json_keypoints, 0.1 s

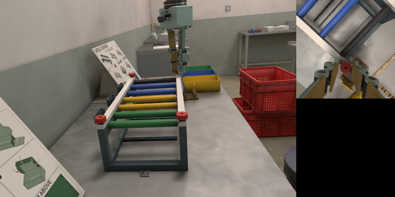R 896 322 167, 0 0 -100, 58 -81 0, 35. Base. Camera 904 1300 372, 13 -94 -32, -99 -10 -9
{"arm": {"points": [895.4, 321.6, 287.3, 879.8, 343.9, 167.3, 911.5, 299.5, 167.3]}, "base": [0.0, 0.0, 0.000]}

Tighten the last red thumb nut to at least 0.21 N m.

{"arm": {"points": [895.2, 321.0, 287.4, 877.1, 345.5, 167.4, 913.8, 296.4, 167.5]}, "base": [0.1, 0.0, 0.000]}
